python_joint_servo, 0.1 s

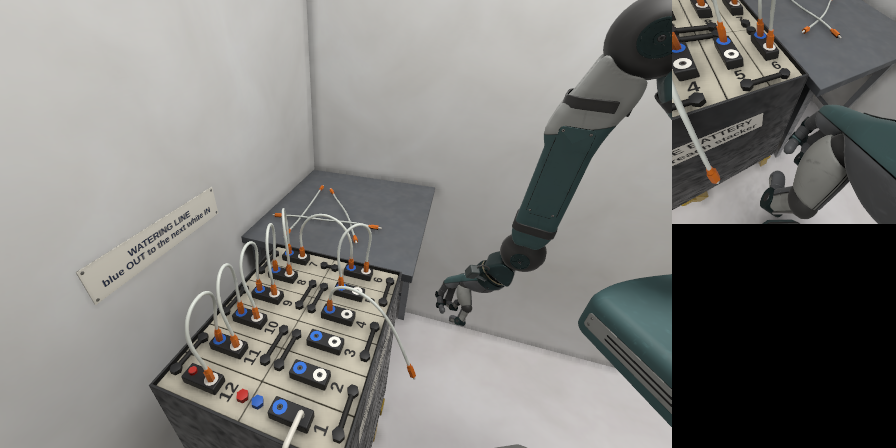R joints -49 41 137 -24 53, 293 321 893, -34 34 -87, 94 10 -33, 16, tips 17 25 107, 17 68 108, 6 44 74. Torso joints 744. Base. Camera -173 637 1479, 83 -11 -54, -13 -99 -1
arm.servo_j([-0.852, 0.713, 2.397, -0.425, 0.933])
arm.gripper.move(0.016)
arm.move_thumb(0.017, 0.025, 0.107)
arm.move_index(0.017, 0.068, 0.108)
arm.move_middle(0.006, 0.044, 0.074)
torso.move(0.744)
base.move(0.000, 0.000, 0.000)

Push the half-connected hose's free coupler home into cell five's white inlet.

arm.servo_j([-0.913, 0.905, 2.359, -0.669, 1.039])
arm.move_index(0.017, 0.069, 0.108)
arm.move_middle(0.006, 0.044, 0.073)
